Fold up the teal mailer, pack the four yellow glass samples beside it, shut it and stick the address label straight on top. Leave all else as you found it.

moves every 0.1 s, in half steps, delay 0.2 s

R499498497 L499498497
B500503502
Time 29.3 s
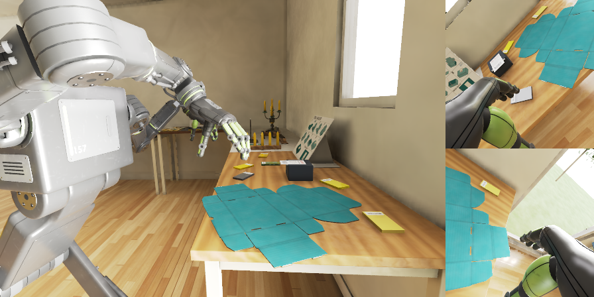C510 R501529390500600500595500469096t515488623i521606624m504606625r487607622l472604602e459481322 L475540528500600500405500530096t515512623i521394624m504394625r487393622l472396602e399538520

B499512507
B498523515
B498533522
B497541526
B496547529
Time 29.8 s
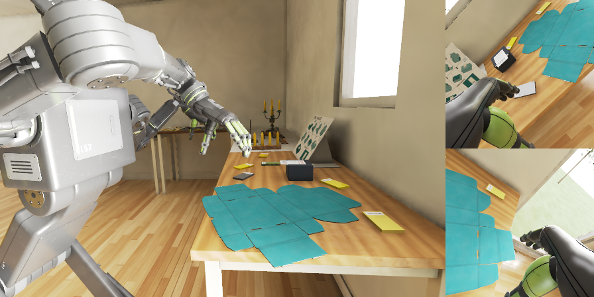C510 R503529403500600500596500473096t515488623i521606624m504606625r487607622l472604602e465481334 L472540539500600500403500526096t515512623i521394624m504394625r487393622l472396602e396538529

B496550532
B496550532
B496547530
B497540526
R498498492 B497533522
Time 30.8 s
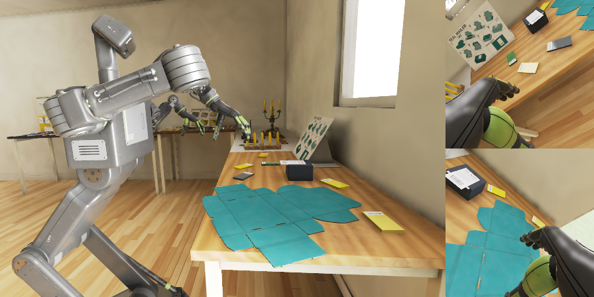C510 R508529458500600500599500490096t515488623i521606624m504606625r487607622l472604602e482481382 L454540588500600499400500510096t515512623i521394624m504394625r487393622l472396602e382539564

hold
L500502507
hold
hold
hold
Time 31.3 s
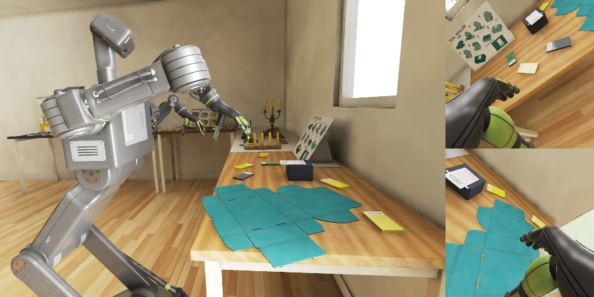C510 R508529458500600500599500490096t515488623i521606624m504606625r487607622l472604602e482481383 L455540588500600499400500510096t515512623i521394624m504394625r487393622l472396602e382538564

hold
hold
hold
R498502499502502504500
R498504496505504508500
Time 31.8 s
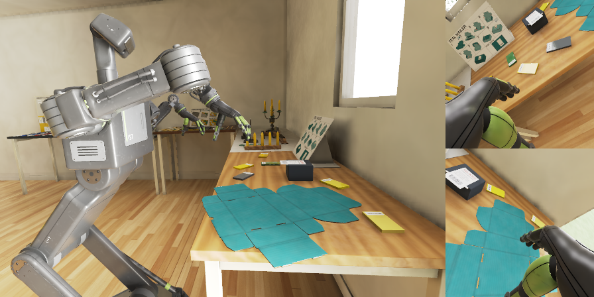C510 R508529458500600500599500490096t515488623i521606624m504606625r487607622l472604602e482481383 L455540587500600499400500510096t515512623i521394624m504394625r487393622l472396602e382538564

R497506493509506512500
R494510494512508519500
R493512496517510526500
R493512496519514530500
R491512495524516533500e500524477
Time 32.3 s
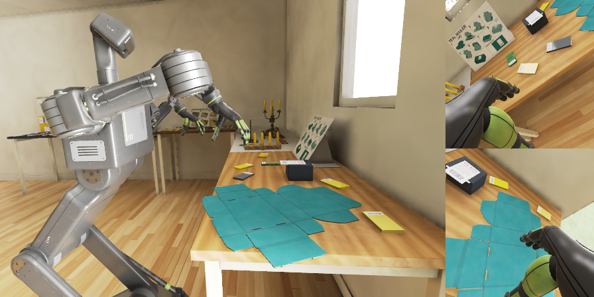C510 R506531458485598510597516484096t515488623i521606624m504606625r487607622l472604602e482485379 L455540587500600499400500510096t515512623i521394624m504394625r487393622l472396602e382538564

R489512496528518538500
R489506496530522544500
R490502497534524548500
R493496496539528552500e494546464
R498488492543530556500e491548462
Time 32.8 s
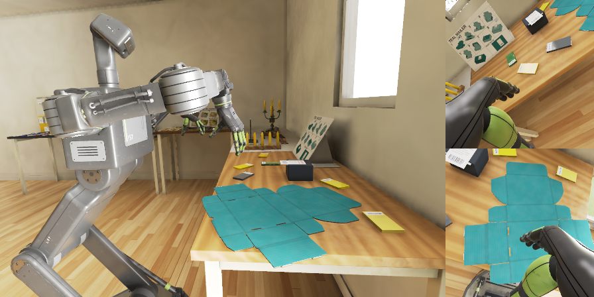C510 R502533458455579541579557477096t515488623i521606624m504606625r487607622l472604602e482496371 L455540587500600499400500510096t515512623i521394624m504394625r487393622l472396602e382539564

R508478486545532557500e485554456
R519470481548536559500e480560455
R529462471552540564500e475556452
R545458457554542565500
R561454438558546566500
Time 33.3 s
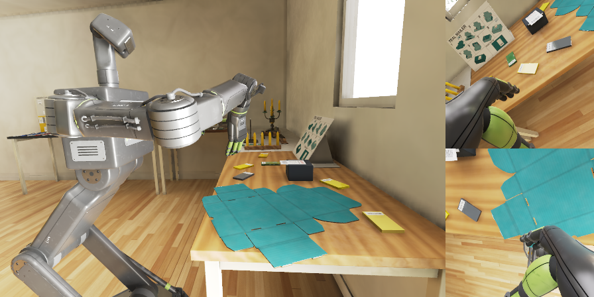C510 R505524456446520582529596495096t515488623i521606624m504606625r487607622l472604602e477510359 L455540587500600499400500510096t515512623i521394624m504394625r487393622l472396602e382538564

R575452419561548565500e459560452
R587456403562550563500e457550455
R598458396565552563500e457548462
R606462410566554561500e467542478
R608468446562552556500e484538500
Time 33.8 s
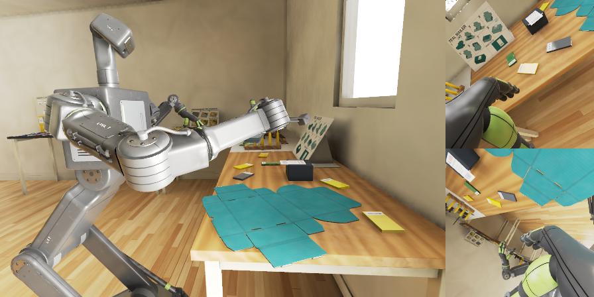C510 R529509433499448585480584551096t515488623i521606624m504606625r487607622l472604602e466526346 L455540587500600499400500510096t515512623i521394624m504394625r487393622l472396602e382538564

R597478493552546550500e503526518
R587494527541538548500e515518530
R577508542534534548500e519516537
R570522547527532552500e520514540
R560538552522528553500e522510541
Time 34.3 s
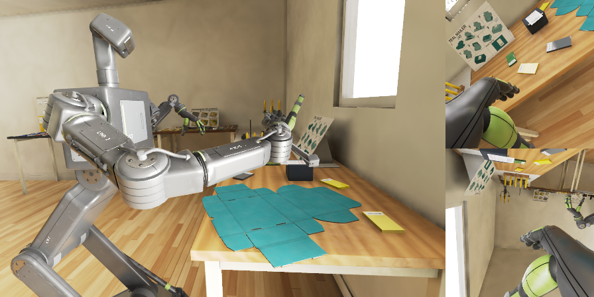C510 R558505429559431543479538590096t515488623i521606624m504606625r487607622l472604602e467532351 L455540587500600499400500510096t515512623i521394624m504394625r487393622l472396602e382538564

R546548558516526554500e522506541
R534558560511524556500e522504541
R528562550509522559500
R530568520511524563500
R537572478515530568500
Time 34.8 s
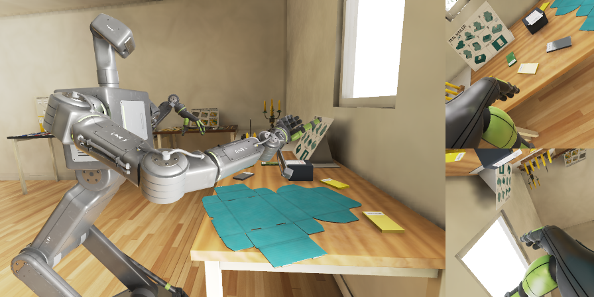C510 R574521441594469515489514598096t515488623i521606624m504606625r487607622l472604602e472534362 L455540587500600499400500510096t515512623i521394624m504394625r487393622l472396602e382539564

R543578433523538574500e505496510
R538578402532542575500e499502502
R524580391537540574500e497500493
R509572393539538570500e496498488
R493564407540532566500e496500488
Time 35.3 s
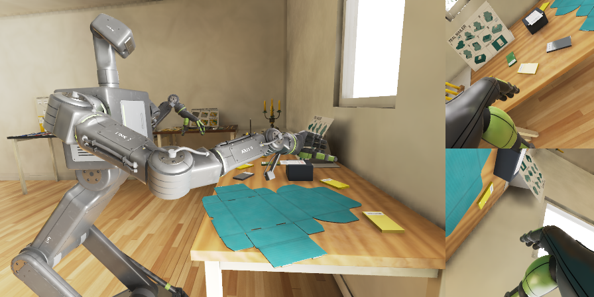C510 R584546421591538483522491597096t515488623i521606624m504606625r487607622l472604602e473534364 L455540587500600499400500510096t515512623i521394624m504394625r487393622l472396602e382538564

R482554426538528560500e495500490
R472544441537524555500e496498491
R470536454536520549500
R468528464534516544500
R467518473530512539500
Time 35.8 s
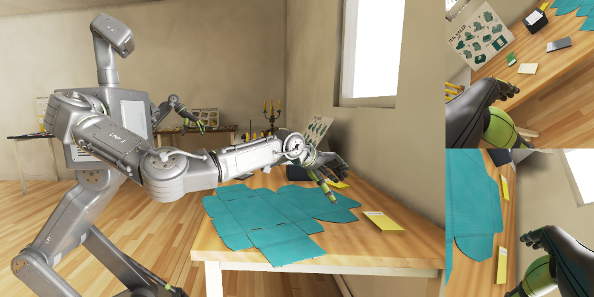C510 R577563402551585489554479581096t515488623i521606624m504606625r487607622l472604602e472534360 L455540587500600499400500510096t515512623i521394624m504394625r487393622l472396602e382538564

R469512479527510533500
R473506483525508529500
R477502488521506524500
R482500491516504517500
R485500493512502512500
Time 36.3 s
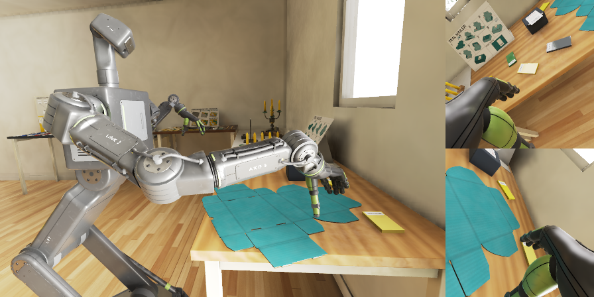C510 R568567398522597510567478571096t515488623i521606624m504606625r487607622l472604602e471534358 L455540587500600499400500510096t515512623i521394624m504394625r487393622l472396602e382538564

R490498497508500510500
R495498497504500505500
hold
hold
hold
hold
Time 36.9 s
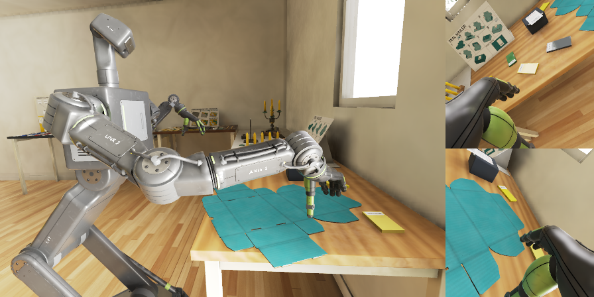C510 R566567397516597516569478569096t515488623i521606624m504606625r487607622l472604602e470534358 L455540587500600499400500510096t515512623i521394624m504394625r487393622l472396602e382538564

hold
R499496497
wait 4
R498498499 L502500497
L508504495498500499500
L514508492497500498500
L521512489494502499500e515512502
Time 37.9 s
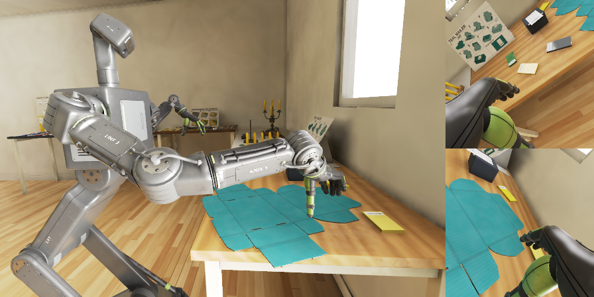C510 R566567397516597516569478569096t515488623i521606624m504606625r487607622l472604602e470533358 L456541587500600499400500510096t515512623i521394624m504394625r487393622l472396602e382539564

L527514486494502499500e520516502
L534518483494502499500e521516501
L538520479492502498500e523518500
L543522475490502497500e528520500
L549524469490502497500e531522500
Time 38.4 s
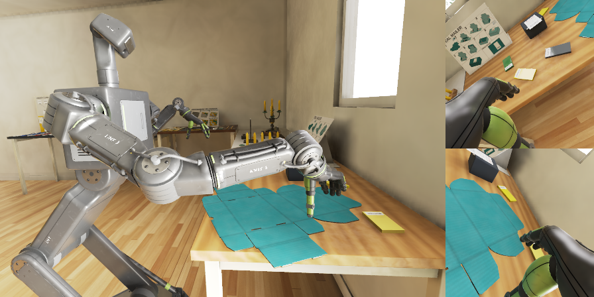C510 R566567397516597516569478569096t515488623i521606624m504606625r487607622l472604602e470533358 L464546583501600492401502511096t515512623i521394624m504394625r487393622l472396602e387542565

L557526464490504497500e535522500
L562524460489506496500e538520502
L566524453489506496500e542522500
L567522447490506497500e545522499
L568520441490506497500e548520498
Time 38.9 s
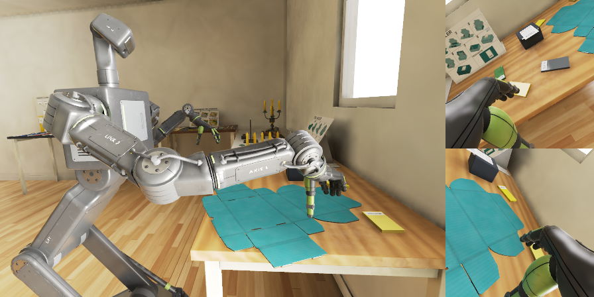C510 R566567397516597516569478569096t515488623i521606624m504606625r487607622l472604602e470534358 L481554572503598482401506515096t515512623i521394624m504394625r487393622l472396602e398548565

L572518436490506497500e550518498
L572514431491508495500e553516497
L571512426491510495500e556514496
L568508422493510496500e558510497
L566504418496508495500e559506496
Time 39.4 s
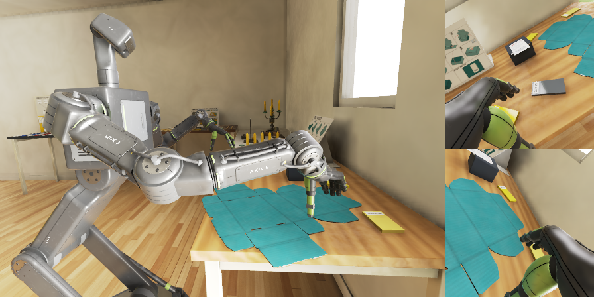C510 R566567397516597516569478569096t515488623i521606624m504606625r487607622l472604602e470534358 L501559554504596473403510522096t515512623i521394624m504394625r487393622l472396602e412552565

L562502416496510495500e557504495
L560500412496510495500
L554498414499510495500
L550496413501510494500e556492496
L543496416501510494500e555486498
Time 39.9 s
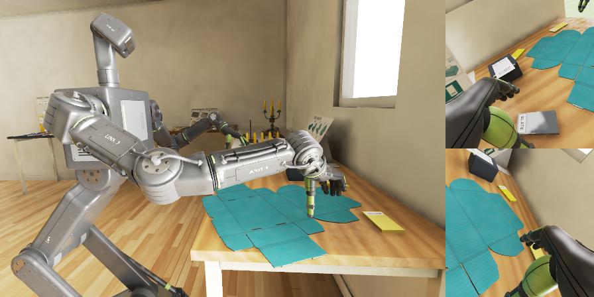C510 R566567397516597516569478569096t515488623i521606624m504606625r487607622l472604602e470533358 L519560530504595470406513531096t515512623i521394624m504394625r487393622l472396602e429552564

L538496418501510494500e553484497
L532498424503508495500e549482497
L528498426504508493500e547480496
L522498432506508494500e546476497
L518500439506508494500e540474499
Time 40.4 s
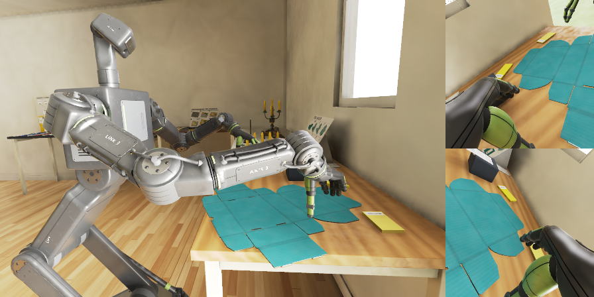C510 R566567397516597516569478569096t515488623i521606624m504606625r487607622l472604602e470533358 L530560509505596473410516541096t515512623i521394624m504394625r487393622l472396602e444547563

L517502445506508494500e538474499
L513504452506506494500e533474499
L509506459508504495500e531472500
L507506465508506495500e528470500
L506506471508506495500e523474500
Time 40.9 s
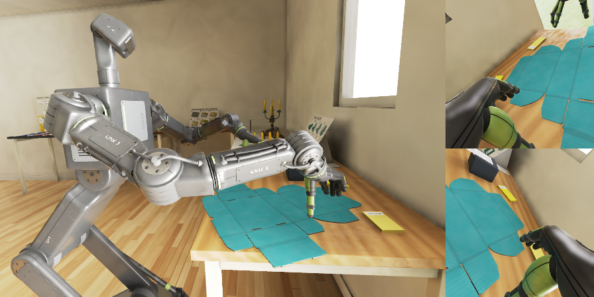C510 R566567397516597516569478569096t515488623i521606624m504606625r487607622l472604602e470534358 L535562494508598480414517548096t515512623i521394624m504394625r487393622l472396602e454539563

L505508477508504495500e521474501
L502508480505502496500e518476501
L502508485505502496500e516478500
L502506489507502497500e513480501
L501506494507502497500e512480500
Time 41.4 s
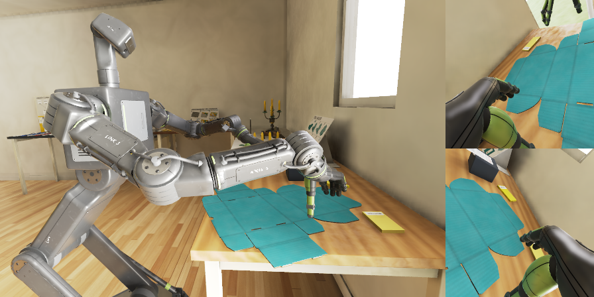C510 R566567397516597516569478569096t515488623i521606624m504606625r487607622l472604602e470534358 L537565489511598486416517552096t515512623i521394624m504394625r487393622l472396602e459532564

L500506493504502498500e509484501
L500504496504502498500e509484501
L499504497e507488500
L498504499503500499500e504490500
L498502499503500499500e505492499
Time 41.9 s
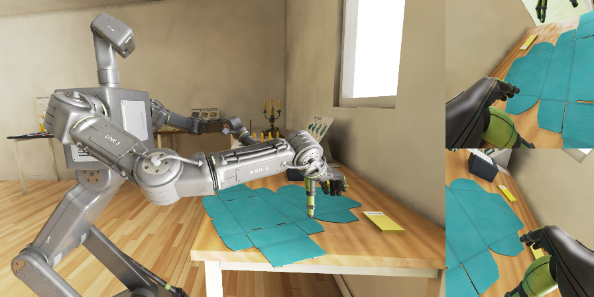C510 R566567397516597516569478569096t515488623i521606624m504606625r487607622l472604602e470534358 L538567487513599490417516554096t515512623i521394624m504394625r487393622l472396602e462527564

Le504494500
L498498499
hold
hold
hold
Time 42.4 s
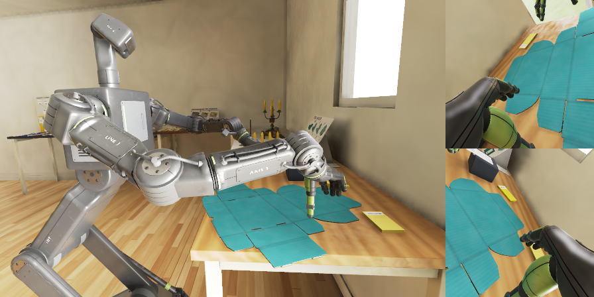C510 R566567397516597516569478569096t515488623i521606624m504606625r487607622l472604602e470534358 L538567487513599491417516554096t515512623i521394624m504394625r487393622l472396602e462526564

hold
hold
hold
L496496500
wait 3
R498502499t500510501i500490501m500489500r500489500l500492504 L498502499t500490501i500510501m500511500r500511500l500508504
R498506499t500512501i500488501m500488500r500488500l500491505 L499506497t500489501i500512501m500512500r500512500l500509505
R497506501t500513501i500487501m500488500r500489500 L498506496t500487501i500513501m500512500r500512500
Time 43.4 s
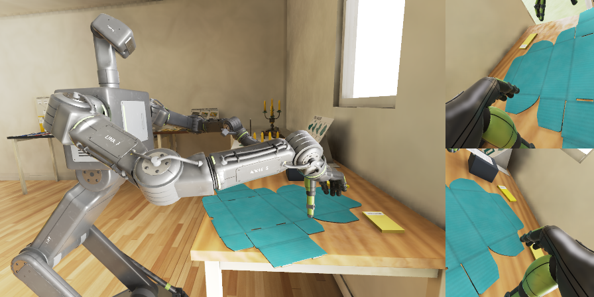C510 R566567397516597516569478569096t515490624i521603625m504604625r488604622l472603603e470534358 L537568488513599491417516554096t515510624i521397625m504396625r487396622l472397603e462526564

R497506501t500512500i500489500m500488500r500488500l501493503 L497506498t500488500i500511500m500512500r500512500l501507503
R497506501t500513500i500488500m500488500r500488500l501491503 L497508501t500488500i500511500m500512500r500512500l501509503
R497506501t500512500i500490500m500488500r500488500l501490502 L497508501t500488500i500510500m500512500r500512500l501510502
R497506501t500504500i500499500m500499500r500495500l500492501 L498506499501500498500t500496500i500501500m500501500r500505500l500508501
R497506498t501518498i500492499m500495499r500495500l500493500 L499506497t501482498i500508499m500504499r500505500l500507500
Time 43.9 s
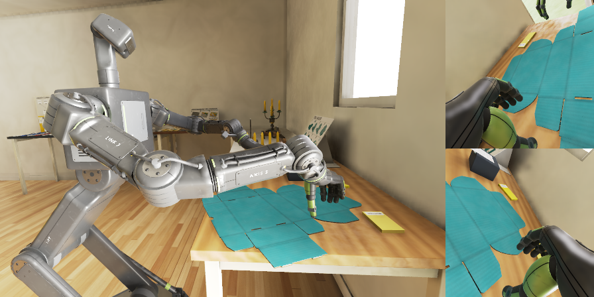C510 R566570397516597516569478569057t515511624i521583626m504583625r488584622l473587609e470535358 L537570487513599491417516554058t515490624i521417626m504417625r488416622l473413609e462527564

R497506498t500503500i500496500m500496500 L498506499t500497500i500504500m500504500
R498508499i500496500r500497500 L498506499t500499500i500504500r500503500
R497508501 L498506499
R497506501 L498506499
R497506501 L498506499
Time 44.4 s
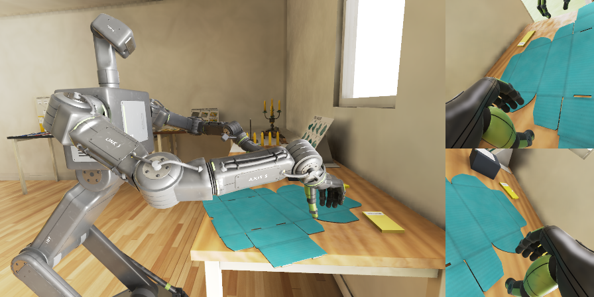C510 R566572397516597516569478569046t515517624i521578626m504578625r488579622l473580609e470536359 L537572487513599491418516554047t515484624i521422626m504422625r488422622l473420609e462528564

R497506501 L498506499
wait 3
L498498499
hold
R496496500
hold
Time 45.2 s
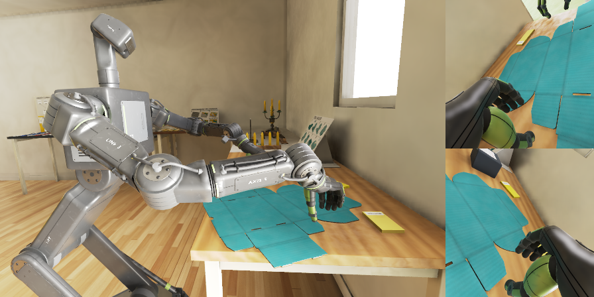C510 R566574397516597516569478569047t515516624i521578626m504578625r488579622l473580609e469537359 L538574487513599491418516554047t515484624i521422626m504422625r488422622l473420609e462529564

hold
hold
R499532497 L501532494
R500562496 L504562489
R499556497 L501554491
R498530499 L499530497
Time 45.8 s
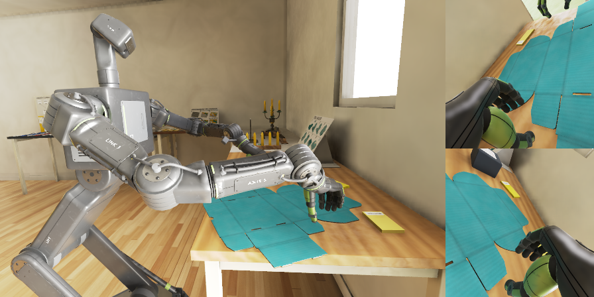C510 R566579397516598516569478569047t515516624i521578626m504578625r488579622l473580609e469539361 L538579486513599491418516554047t515484624i521422626m504422625r488422622l473420609e462532562

R497518501 L497520498
R496518500 L497518498
R496520500 L500512500
L500512500502500501500
hold
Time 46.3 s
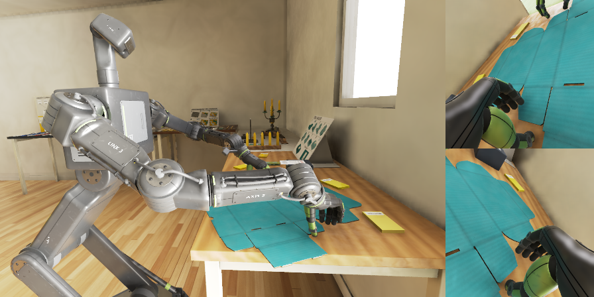C510 R566585397516597516569477568046t514517624i521578626m504578625r488579622l473580609e470540363 L538586485514599491418516554047t515484624i521422626m504422625r488422622l473420609e462534560

hold
R486510496 L489506496
R472504492 L477502491
R446502489t502496501e451522442 L464500490500506500500
R420502485t502494501 L456500492500512500500t502503501
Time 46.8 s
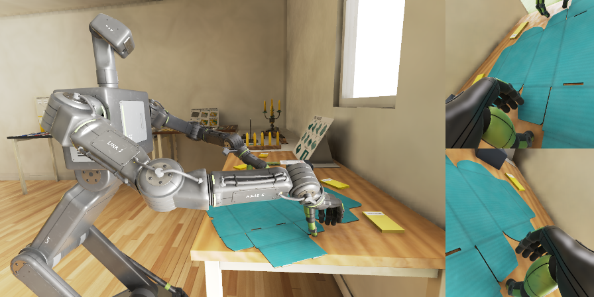C510 R565585397516598515569478569043t514520624i521578626m504578625r488579622l473580609e467542360 L537587485513599492418515555045t513482624i521422626m504422625r488422622l473420609e462535561

R418504485499502502500t502493501 L463500496498512499500t502504501
R431504491 L477502500498512499500t502504501
R438506495500500504500t502494501 L485502502500514500500t502504501
R439506496t502494500 L486502501500514500500
R439508496 L484502500500512500500t502505500
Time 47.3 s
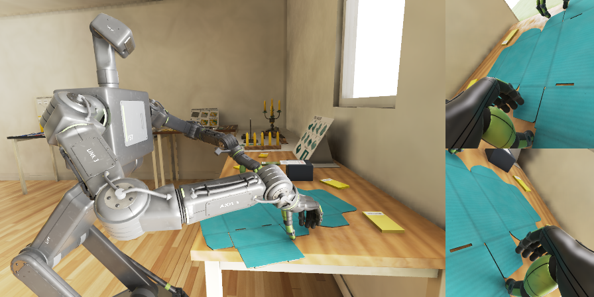C510 R548584394516598514570479568046t514517625i521578626m504578625r488579622l473580609e452546345 L529586484513599490424516563045t515482624i521422626m504422625r488422622l473420609e458532564

R438508495498500503500t502494500 L481504500502512501500
R437508497 L481504500500512500500t502506500
R437508497500500504500t502493501 L482502499499514502500
R437508499 L482504499499514502500t501506500
R437508499498500503500 L485504498500512500500
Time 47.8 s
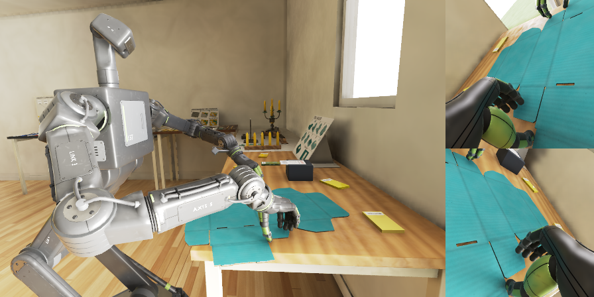C510 R532585393514598513571481568046t514517624i521578626m504578625r488579622l473580609e441546336 L526586484512599489432516571046t515483624i521422626m504422625r488422622l473420609e458530566

R437508499t503494500 L483504497500512500500
R436508498t503494500 L483504497500514500500
R437510499500502504500 L483504497500514500500
R441508502 L483504497499512502500
R460508501t504494501 L487504499499508502500t502504501
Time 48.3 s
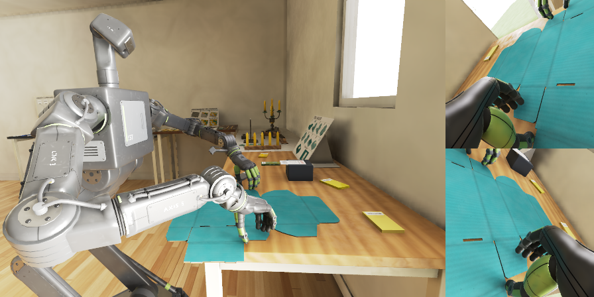C510 R517585392513599511571483568047t514516624i521578626m504578625r488579622l473580609e430544329 L522586483510599488442516580048t515485624i521422626m504422625r488422622l473420609e457528566

R484508500 L496504500
R510508499 L513504498
R528508500 L529504494t503503501e521502485
R537510501 L538506491
R539510500t497501500 L539506489t498497500
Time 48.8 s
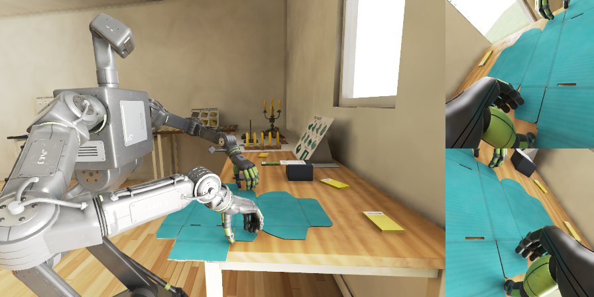C510 R513585393512599511572484568051t519512625i521578626m504578625r488579622l473580609e429543329 L522586482509599487445516582052t518489625i521422626m504422625r488422622l473420609e460528565

R525510501t495504500 L526506492t496495500
Rt494507500 Lt495493499
R503510499t493509500 Lt495493499
Rt492510499 Lt495493499
Rt493510499 Lt496495499
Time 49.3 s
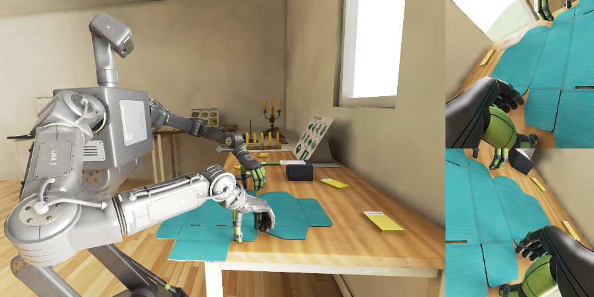C510 R519585393511599511572485568055t520508625i521578626m504578625r488579622l473580609e433545332 L529586480508599487445515582051t517488625i521422626m504422625r488422622l473420609e463529562

R497510501t494510499 L500504500t497496500
R485508505 L490504494
R474506508501502498500t497507499 L480506486500502500500
R480506514t500505500 L484506481
R492504516t503501500 L488506481500502500500t504499500
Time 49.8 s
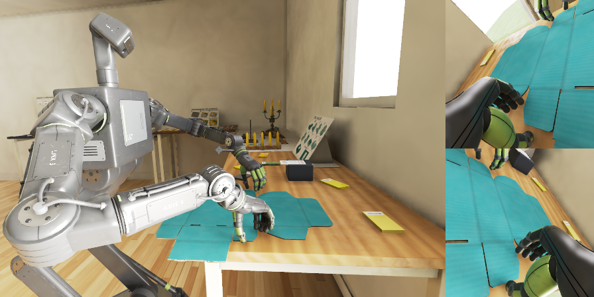C510 R517585393511599510572485568045t510518624i521578626m504578625r488579622l473580609e431544331 L528586479509599487445516582046t511483624i521422626m504422625r488422622l473420609e463529562

R497504517500500500500t504499501 L493506484t505500500
R497502512t505499501 L494504487t506500501
R497496512t507499501 L495496490t507499501
R497490510t509500501 L494490491t509498501
R497484510t510502501 L495484490t510497500
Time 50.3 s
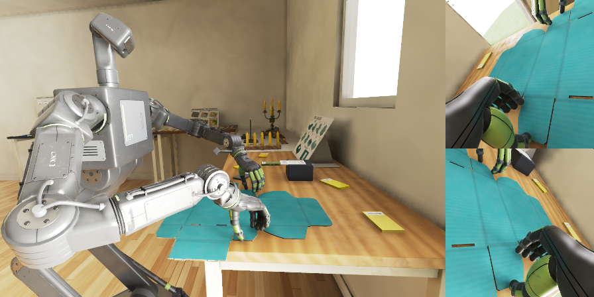C510 R516585396512599510572485567046t508517624i521578626m504578625r488579622l473580609e432545332 L526586476509599488447515583048t509485624i521422626m504422625r488422622l473420609e464530561

R497478510t509505500 L496478488t509495500
R497474512t509508500 L496474488t509492500
R498472515 L495472485t509490500
R500470519t509512499 L494468482t509488499
R500468523t510513499 L495466478t509486499
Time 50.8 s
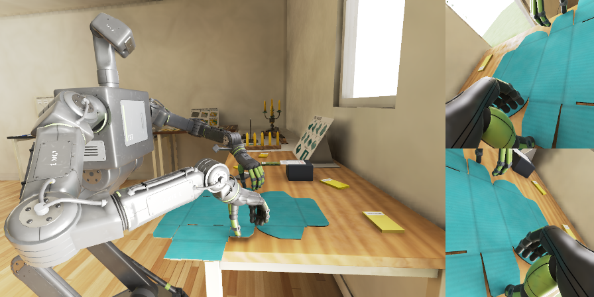C510 R516581398512599510572485567054t512509625i521578626m504578625r488579622l473580609e434544332 L526582474509599488447515583054t513491625i521422626m504422625r488422622l473420609e465529561

R500468528t511516499 L494468471t510484499
R500472531t511518499 L494472468t510483499
R498480520t512519498 L494478480t511481498
R497488505t512521498 L496486495t511479498
R496494491t511520498 L499492509t511480498
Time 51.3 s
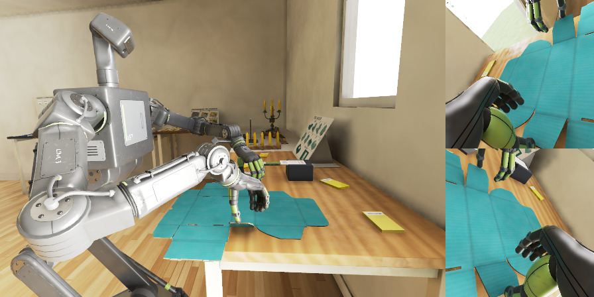C510 R517572402512599509572485568054t513509624i521578626m504578625r488579622l473580609e438543333 L525574470509599489447514583055t512491624i521422626m504422625r488422622l473420609e467527559

R495500481 L500498519t508483498
R493514465t504512498 L503514534
R494526456t501506499 L504524544t501493499
R495516469t495493501 L502514532t494508501
R495502490t492488502 Lt492513502
